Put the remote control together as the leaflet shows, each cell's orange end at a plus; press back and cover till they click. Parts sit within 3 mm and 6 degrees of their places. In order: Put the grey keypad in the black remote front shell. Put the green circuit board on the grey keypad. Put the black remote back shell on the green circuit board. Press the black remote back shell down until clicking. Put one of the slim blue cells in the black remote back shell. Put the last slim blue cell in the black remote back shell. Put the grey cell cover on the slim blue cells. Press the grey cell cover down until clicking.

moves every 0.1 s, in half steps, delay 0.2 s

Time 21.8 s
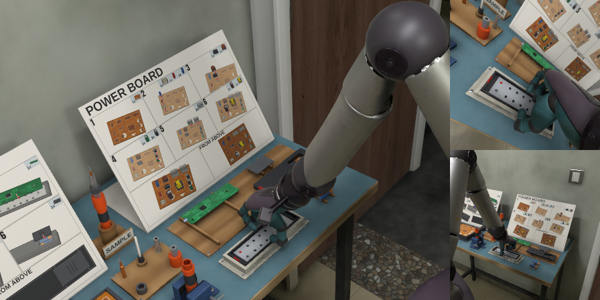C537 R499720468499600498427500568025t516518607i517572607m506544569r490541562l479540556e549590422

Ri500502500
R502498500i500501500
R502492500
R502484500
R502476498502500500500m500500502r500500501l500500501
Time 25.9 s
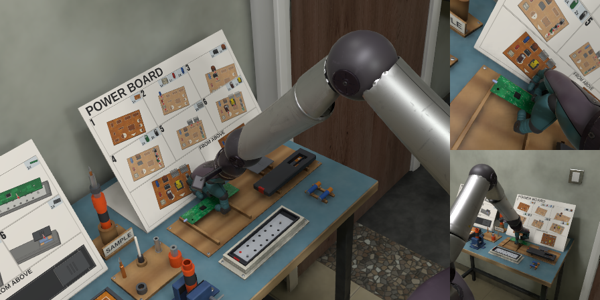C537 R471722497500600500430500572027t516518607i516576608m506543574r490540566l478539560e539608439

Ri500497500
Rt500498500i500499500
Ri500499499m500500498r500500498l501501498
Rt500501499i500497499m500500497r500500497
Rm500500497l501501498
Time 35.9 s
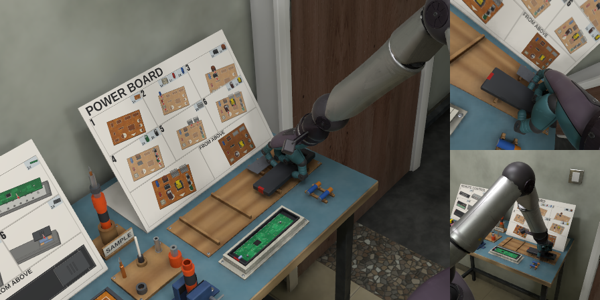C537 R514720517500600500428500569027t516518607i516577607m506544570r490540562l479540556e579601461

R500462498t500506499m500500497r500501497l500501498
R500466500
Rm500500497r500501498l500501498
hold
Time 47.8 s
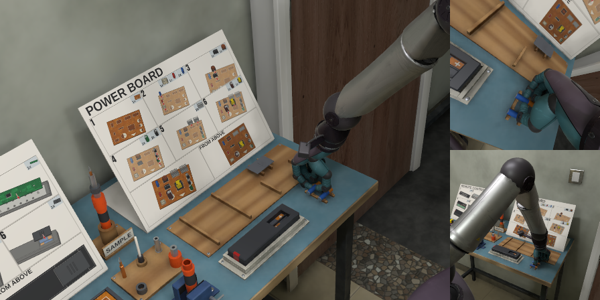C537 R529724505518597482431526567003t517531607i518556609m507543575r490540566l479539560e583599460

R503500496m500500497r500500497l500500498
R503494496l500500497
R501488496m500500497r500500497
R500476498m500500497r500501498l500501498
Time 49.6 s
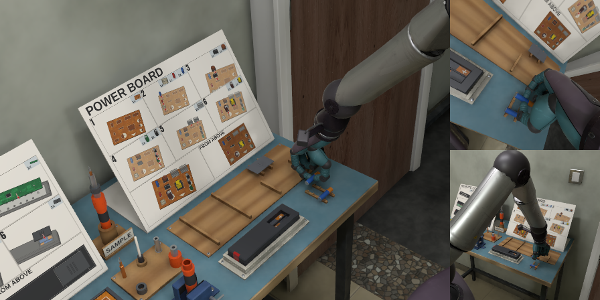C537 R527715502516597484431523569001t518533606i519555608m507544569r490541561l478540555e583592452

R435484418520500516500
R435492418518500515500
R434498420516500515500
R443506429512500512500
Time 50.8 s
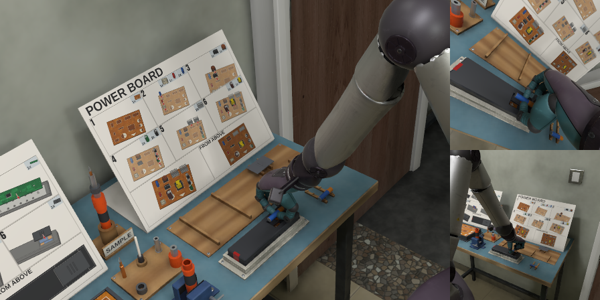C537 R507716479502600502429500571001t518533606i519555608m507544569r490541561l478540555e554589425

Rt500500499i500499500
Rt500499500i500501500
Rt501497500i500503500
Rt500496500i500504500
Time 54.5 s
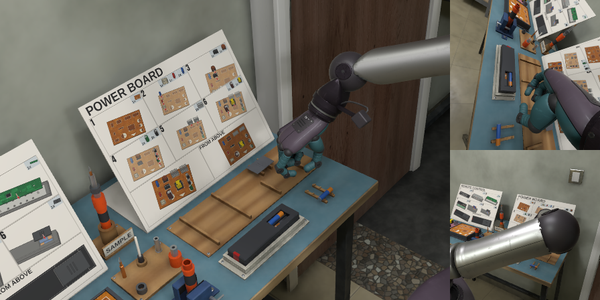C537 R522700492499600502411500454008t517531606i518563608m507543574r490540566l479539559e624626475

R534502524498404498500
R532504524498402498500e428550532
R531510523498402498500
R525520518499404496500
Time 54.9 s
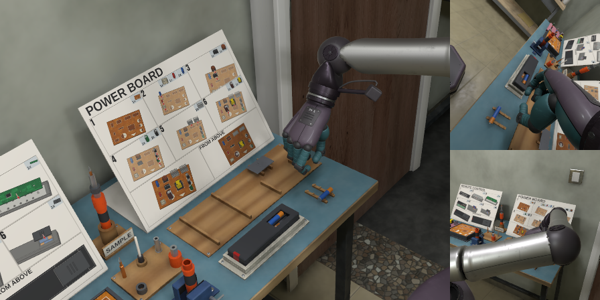C537 R528700497498600501448500414008t517531606i518563608m507543574r490540566l479539559e617637481

R520530514501404496500
R513538508501404496500
R506542503501404496500e408500505
R502544500501404496500e405480496
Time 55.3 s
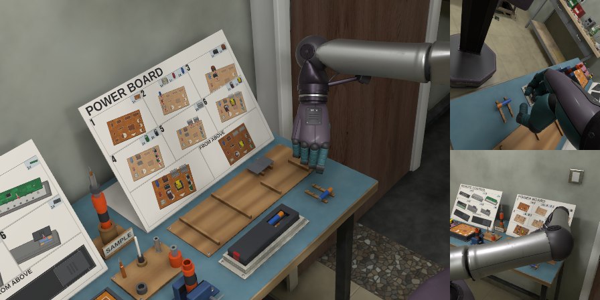C537 R532704500498600500501500400008t517531606i518563608m507543574r490540566l479539559e604642484

R500542498503406496500
R500536498503414496500
R500530498502426498500
R500528498502446498500
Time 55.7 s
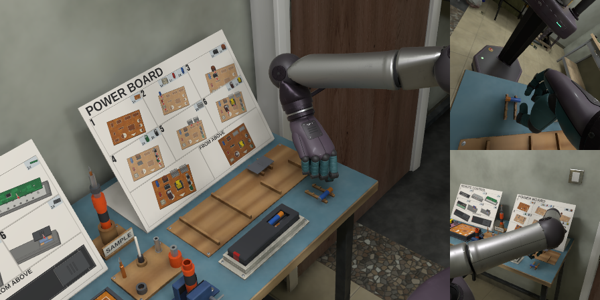C537 R532711501499600500552500415008t517531606i518563608m507543574r490540566l479539559e591640484

R500524498500464498500
R500518498500480498500
hold
R502504498
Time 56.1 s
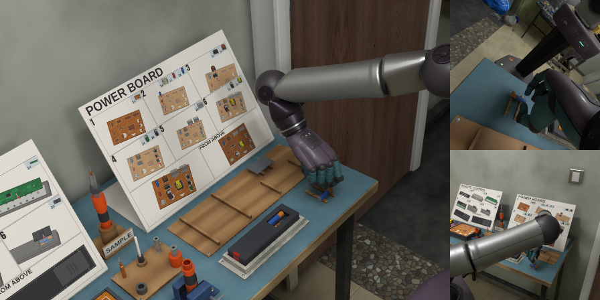C537 R532716501500600500572500431008t517531606i518563608m507543574r490540566l479539559e586640484

hold
hold
hold
R509510493500502502500
R515522486500504502500
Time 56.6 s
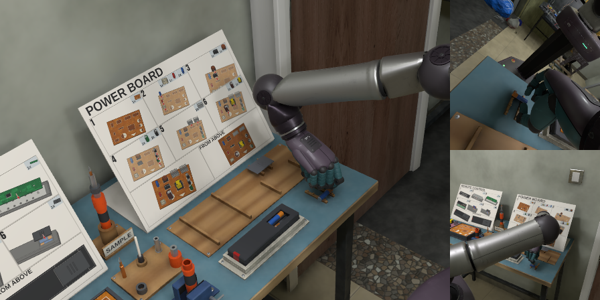C537 R532716501501600500573500432008t517531606i518563608m507543574r490540566l479539559e586641484

R517534485
R514540488
R507534493
R505522497
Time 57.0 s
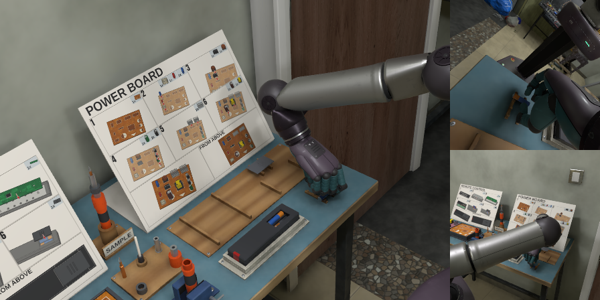C537 R534721499500600500572500430008t517531606i518563608m507543574r490540566l479539559e588642484

R503510496
hold
R502500498
hold
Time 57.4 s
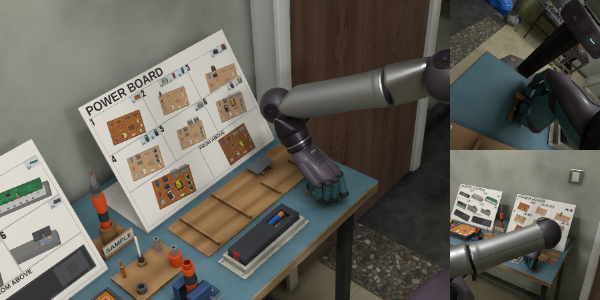C537 R534724498500600500572500430008t517531606i518563608m507543574r490540566l479539559e588643484

Rt500505500i500495500
hold
Ri500495500
Ri500495500
Rt500497500i500499500
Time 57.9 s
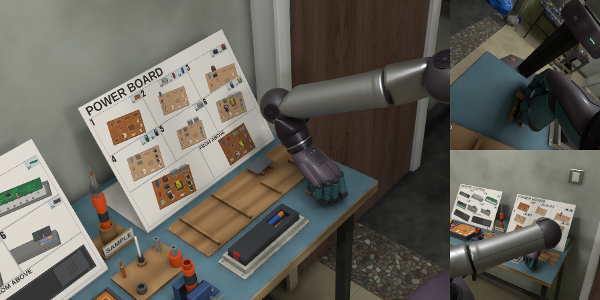C537 R534724498500600500572500430001t517535607i518559608m507543574r490540566l479539559e588643484

Rt501499499i501498499m500500499r500501499l500500499
R500496498m500500497r500500497l500500498
R500490498t500502499i500497499l500500497
R500482498t500502499m500500497r500500497
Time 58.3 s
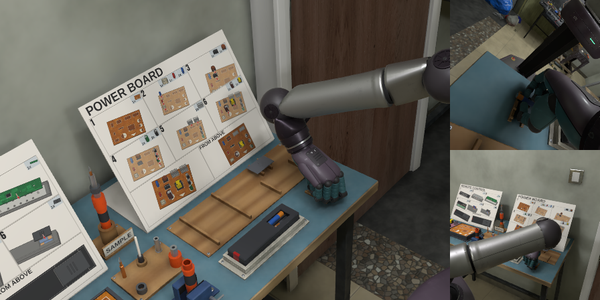C537 R534724498500600500572500430002t518533606i519557608m507544573r490540565l479539558e588643484

R502472498m500500497l500501498e506492499
R502466498t500502500r500501498
R502462498i501497499
R502466500
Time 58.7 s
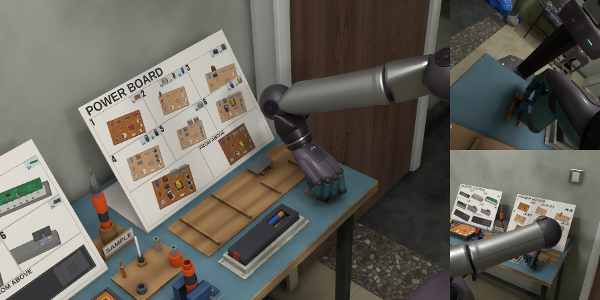C537 R534720498500600500572500430001t518534606i519556608m507544569r490540562l478540556e589642484

R502478500
Rt500503499
hold
hold
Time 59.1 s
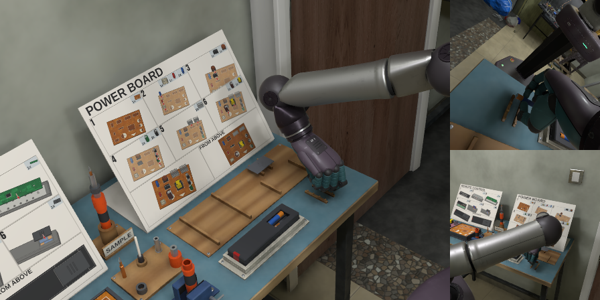C537 R534716498500600500572500430001t518534607i519556608m507544568r490541561l478540555e590640484

R499496496500514500500
R495492491500528500500
R492486488500548500500
R488482486500564500500
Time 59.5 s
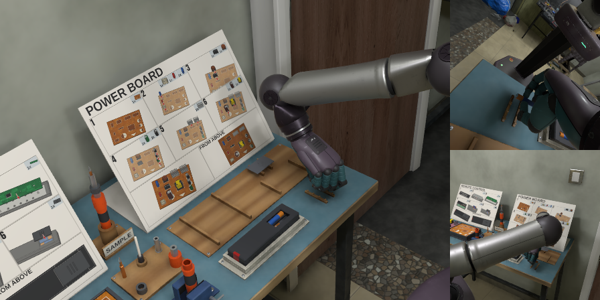C537 R534716498500600500567500426001t517534607i519556608m507544568r490541561l478540555e590639484

R484478485500578502500e536500502
R483476483500586502500e551498500
R481476481500592502500
R481476481500594502500
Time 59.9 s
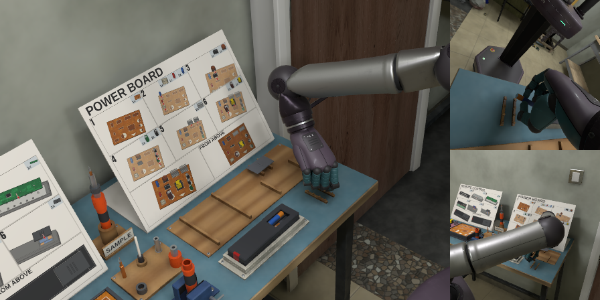C537 R532713496500600500538500408001t517534607i519556608m507544568r490541561l478540555e593639484

R481478481500594502500
R479480478500592502500
R478484476500592502500
R476488476500594502500e569466477
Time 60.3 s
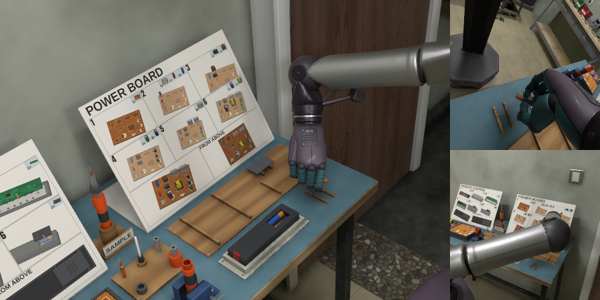C537 R528710493500600501485501401001t517534607i519556608m507544568r490541561l478540555e603636483

R476492476500594502500
R476492476499594504500
R476494476500594502500
R476496476502594502500
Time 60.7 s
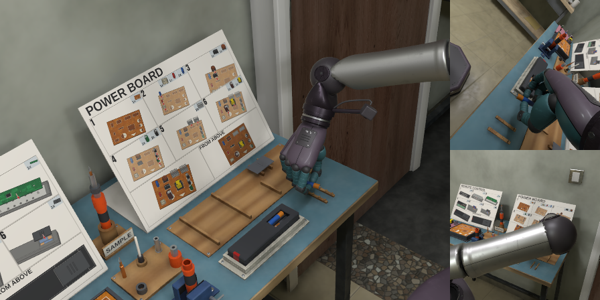C537 R523708489500600501432501427001t517534607i519556608m507544568r490541561l478540555e616628478

R474498475502594502500
R474498473502592502500
R474500473502592502500
R476500474502592500500
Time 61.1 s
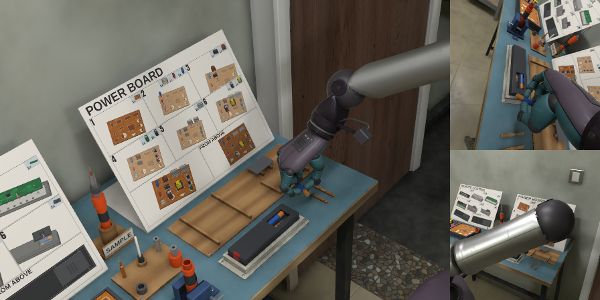C537 R519708485501600501404501473001t517534607i519556608m507544568r490541561l478540555e618613470

R478498476502586500500
R479496478504580501500
R481496483504572503500
R484494485504562503500
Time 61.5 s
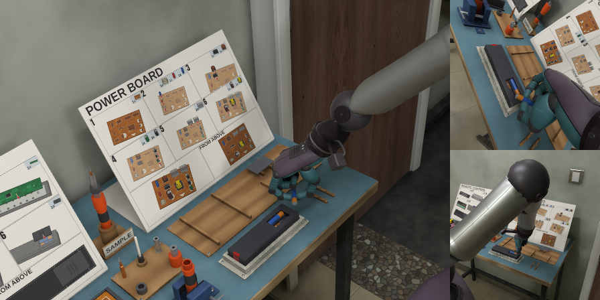C537 R515708481502600501402502517001t517534607i519556608m507544568r490541561l478540555e606598460

R486494487502554500500
R488494488502550500500
R484502485502548500500t502503499i500498499
R482514485502548500500
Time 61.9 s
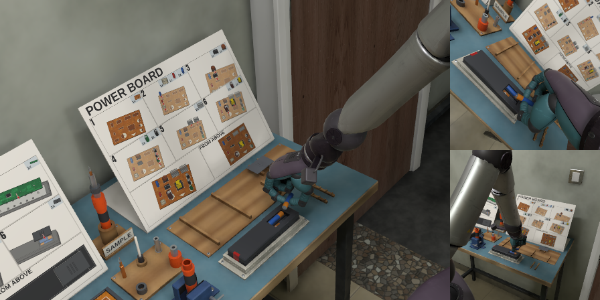C537 R512708478501600501416501554001t517534607i519556608m507544568r490541561l478540555e579584439

R484526485502538498500e395512425
R490540490502524498500
R497542493
R502534498
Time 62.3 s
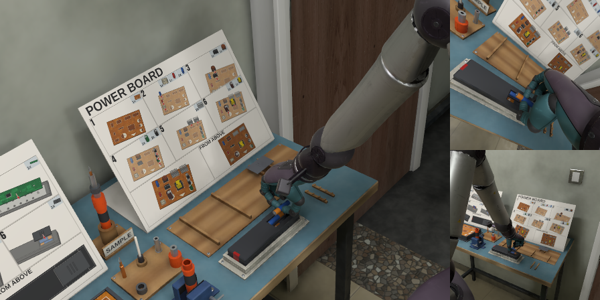C537 R509711476501600501430500571001t519534607i519556608m507544568r490541561l478540555e565584428

R502520498
hold
hold
hold
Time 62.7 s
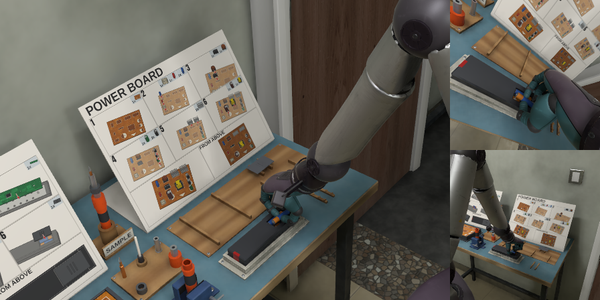C537 R509717476502600501432500573000t519534607i519556608m507544568r490541561l478540555e559587428

R502500498500488502500
R502500498499480504500
R504500501499482504500t499503499
hold
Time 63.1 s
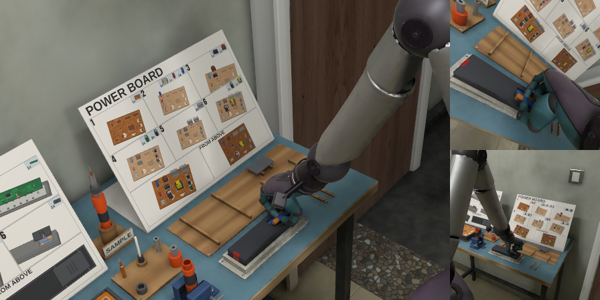C537 R509717476502600501429500571000t519534606i519556608m507544568r490541561l478540555e559587429

hold
R502498498500498500500
hold
hold
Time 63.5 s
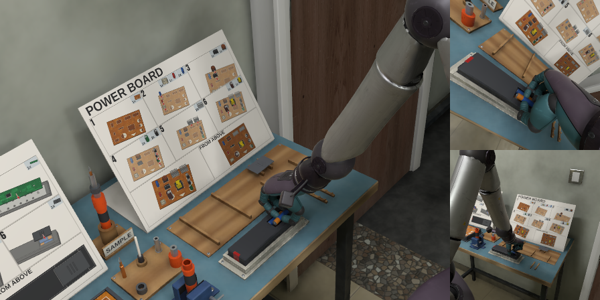C537 R509717476500600501425499566000t518535606i519556608m507544568r490541561l478540555e564587435

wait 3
Rt500502499i500498499
Rt500501500i500499500
Rt500499500i500501500
Rt500496501i500503500
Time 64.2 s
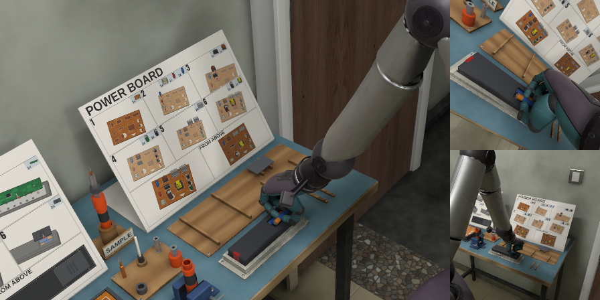C537 R509717476500600501425500566000t517535606i519556608m507544568r490541561l478540555e564587435

Rt500496501i500504499
hold
R502500498t500498500
hold
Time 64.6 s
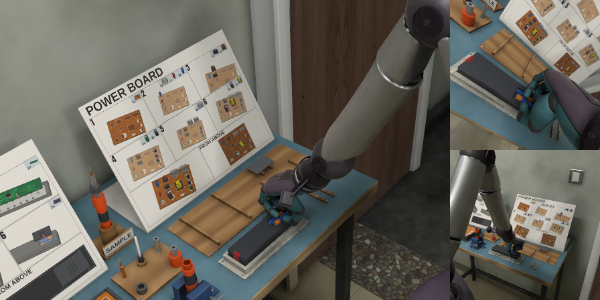C537 R509717476500600501425500566005t517532607i519560608m507544568r490541561l478540555e564587435

Rt500499499
R502492500
R504486503t500499500
R512474512t500501500i499501500m500500502r500500501l500500501
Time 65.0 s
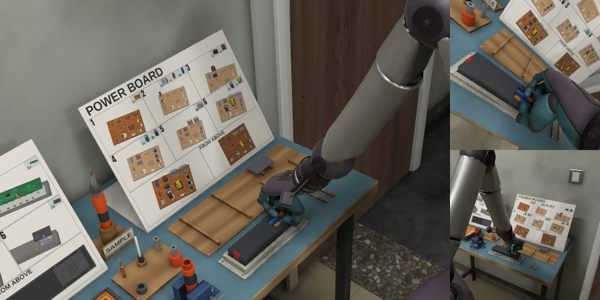C537 R509717476500600501425500566007t517531606i519561608m507544568r490541561l478540555e564587435

R523468520t500502500m500500504r500500502l500499502
R527472523m500500504r500499503l501499503
R525480520r500500502
R516490513498500500500m499500502r500500502l500500502
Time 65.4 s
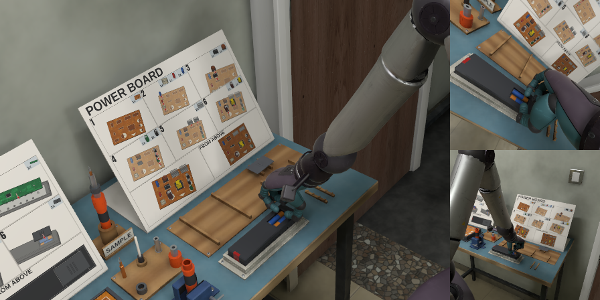C537 R510714478500600501425500566006t517531606i518561608m507543570r490541562l478540556e567585434

Rr500500502
Rl500500501
Rm500500501
hold
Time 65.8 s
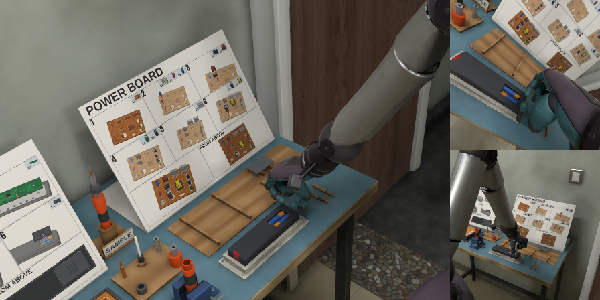C537 R513711480501600500425500566005t517532606i518562608m506543573r490540565l478539559e572584435

hold
R502482502
R498470512t500494501i500506500
R491470539t499488501i498513499
R484482570500502500500t499488502
R478500596t499491502i499507500
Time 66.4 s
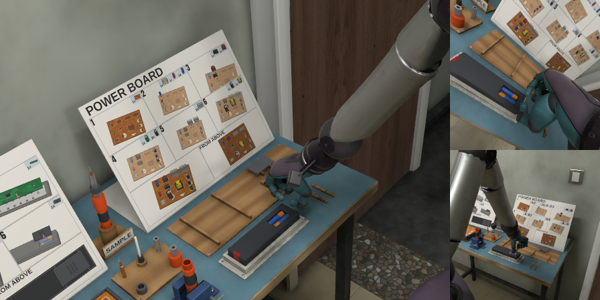C537 R513709481501600500425500566007t517531606i518563608m506543574r490540566l479539559e573584434

R473512609500504502500t500497499
R472518615
R472520617
R472520615502504500500
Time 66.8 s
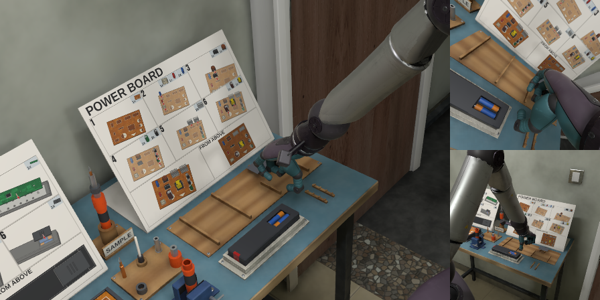C537 R508709497501600500426501567025t517519607i516575608m506543574r490540566l479539559e572590445

R473520611
R477516598
R480514582500502502500
R486510560500502502500
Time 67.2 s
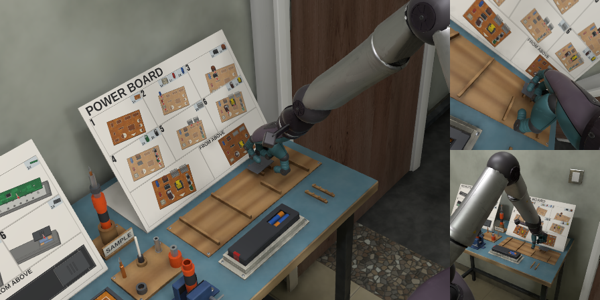C537 R504712514501600500427500568025t517519606i516575608m506543574r490540566l479539559e569597453

R491506543
R496502526
hold
hold
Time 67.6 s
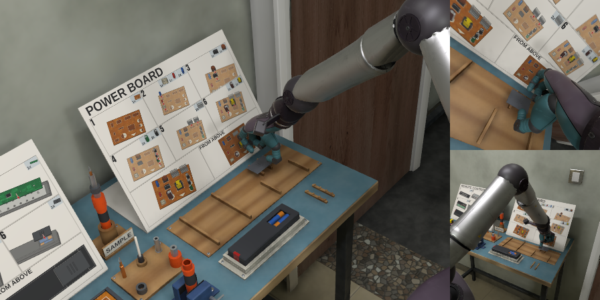C537 R500714527500600500428500569025t517519606i516575608m506543574r490540566l479539559e568605461

hold
hold
R502512498
R502526498
R502538498
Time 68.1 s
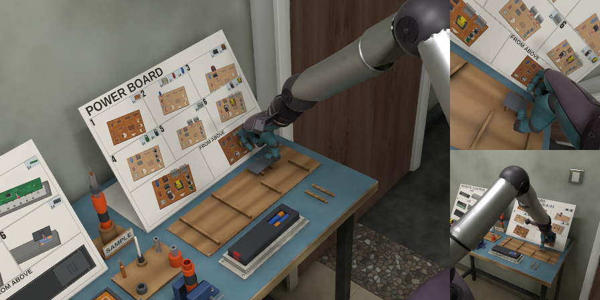C537 R500715528500600500428500569025t517519606i516575608m506543574r490540566l479539559e568606461

R502538498502502500500
R502530498
R502520498
hold
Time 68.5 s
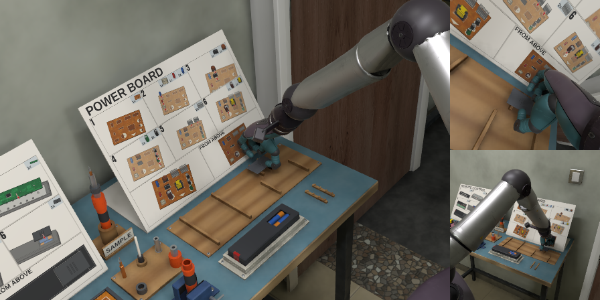C537 R500721528500600500428500569025t517519606i516575608m506543574r490540566l479539559e566609463

hold
hold
Rt500504500i501495500
hold
Ri500495500
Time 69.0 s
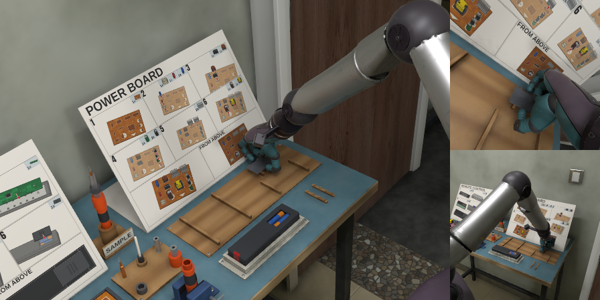C537 R500722528500600501428500570025t517519606i516575608m506543574r490540566l479539559e566610463

Ri500497500
Rt500498500i500498499m500500499r500500499
Ri500499499m500500498r500500498l500500499
Rt500501499i501498499m500500497l500500498
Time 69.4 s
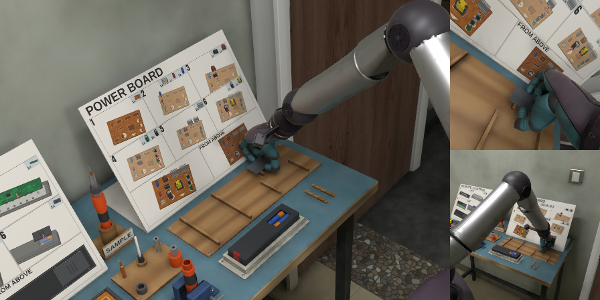C537 R500722528500600501428500570019t517522606i517570608m506543574r490540566l479539559e566610463

Ri500498500r500501498
R502498498t500502500l500500498
R502492498m500500499r500500499
R502486498
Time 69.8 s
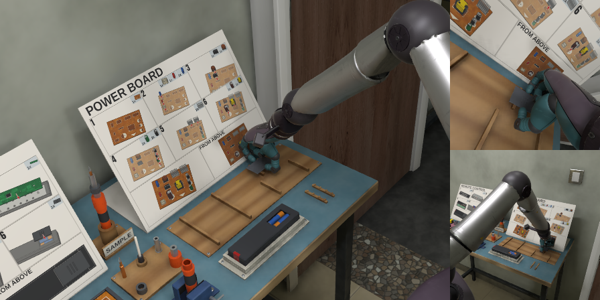C537 R500722528500600501428500570019t517522606i517569608m506543571r490541563l478539557e566610463

R502476498i501497499
R502468498
R502462498
R502462498
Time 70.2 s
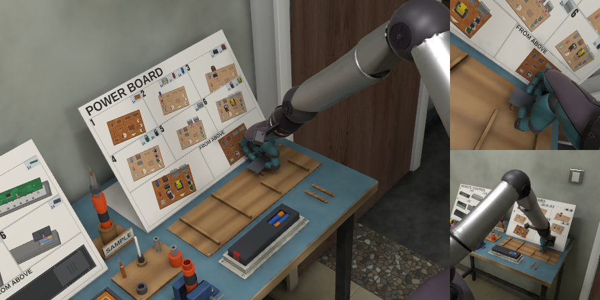C537 R500720528500600501428500570019t517522607i517569608m506543571r490540563l478539557e566609463

R502472498
hold
hold
hold
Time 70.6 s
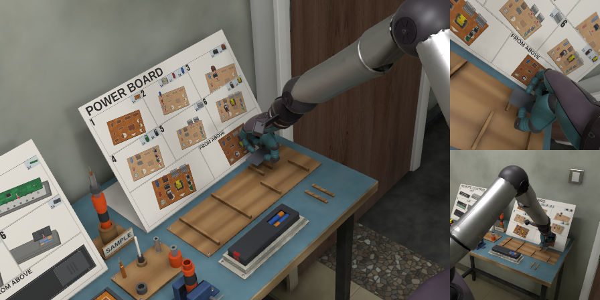C537 R500714527500600501428500570019t517522607i518568608m506543571r490540563l478539557e567605460

hold
R503494484
R506490465498500502500
R510484439
R514478419498502502500
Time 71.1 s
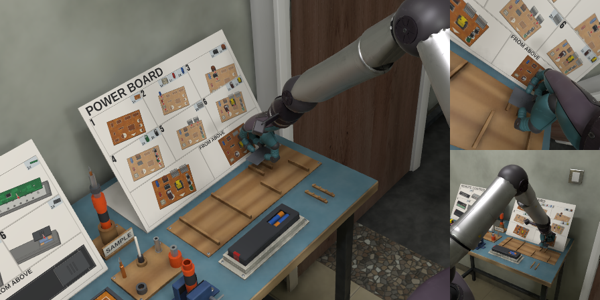C537 R500714525500600500428500570019t517522607i518568608m506543571r490540563l478539557e567604459

R517480401498502502500
R519484390498502502500
R520492384497502504500
R520496382495502503500
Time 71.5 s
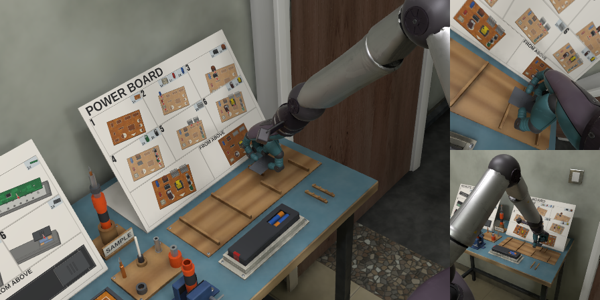C537 R502711513499600499429500570019t517522607i518568608m506543571r490540563l478539557e568598453

R520498380
R520498382496502501500
R518502392
R516508405
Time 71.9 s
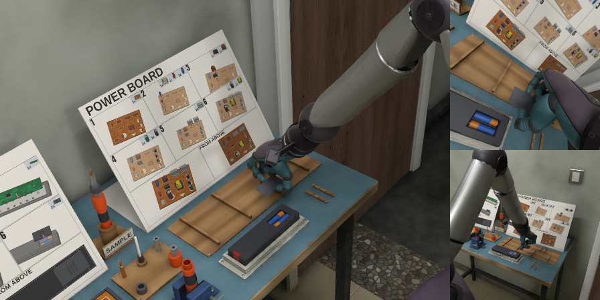C537 R505711493497600498430500571019t517522607i518568608m506543571r490540563l478539557e569590443

R513522433
R509532461
R505532483
R503522494
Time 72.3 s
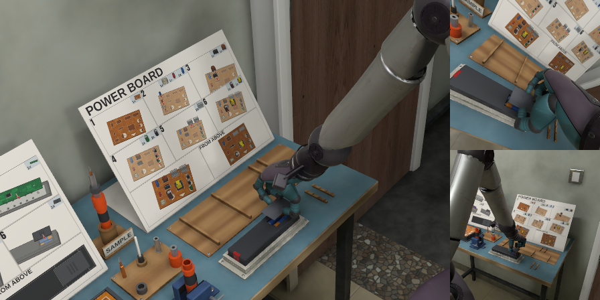C537 R507713478497600497430500571019t517522607i518568608m506543571r490540563l478539557e567586434

hold
R502502498
hold
hold
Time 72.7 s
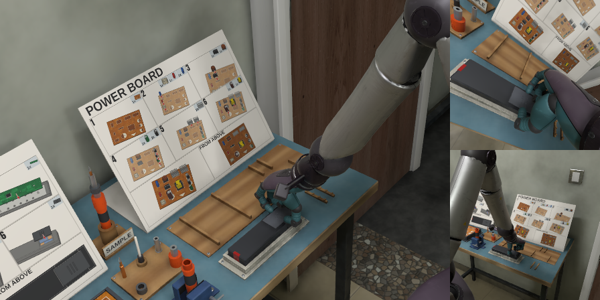C537 R508716477497600496430500571019t517522607i518568608m506543571r490540563l478539557e564587435

Ri500499500
Ri500499500
Rt500498500i500502500
Rt500497500i500503500
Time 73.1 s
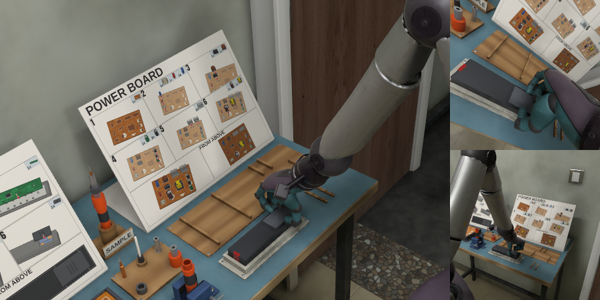C537 R508716477497600496430501571019t517522606i518569608m506543571r490540563l478539557e564587435

hold
Rt500499500
R502496500t500501500
R502492500
R502488500502498500500i500501500
